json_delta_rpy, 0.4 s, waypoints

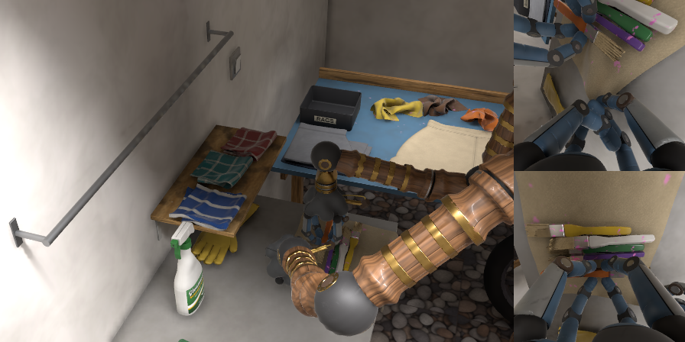R 544 -149 966, -4 0 -100, 69 73 -3, 23, tips 0 -21 178, 20 -3 178, -3 22 177, -22 3 178. L 626 -29 950, 24 -61 -75, -95 2 -32, 0, tips 0 5 175, -25 0 113, -1 -12 179, 15 0 152. Base. Camera 279 1205 2206, 27 -76 -59, -95 -32 -1

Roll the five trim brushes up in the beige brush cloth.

{"right": {"position": {"x": -13.1, "y": 2.9, "z": 0.2}, "rotation": {"roll": 0.1, "pitch": 2.1, "yaw": 1.5}, "grip": 0.04, "thumb": {"thumb_x": 0.0, "thumb_y": 7.0, "thumb_z": -3.7}, "index": {"index_x": -10.1, "index_y": 3.2, "index_z": -5.1}, "middle": {"middle_x": 3.0, "middle_y": -10.6, "middle_z": -5.1}, "ring": {"ring_x": 11.0, "ring_y": -3.4, "ring_z": -5.4}}, "left": {"position": {"x": 0.0, "y": 0.0, "z": 0.1}, "thumb": {"thumb_x": 0.0, "thumb_y": -1.7, "thumb_z": -1.7}, "index": {"index_x": -1.0, "index_y": 0.0, "index_z": 0.3}, "middle": {"middle_x": 1.1, "middle_y": 8.5, "middle_z": -4.8}, "ring": {"ring_x": 2.7, "ring_y": 0.0, "ring_z": -1.9}}}
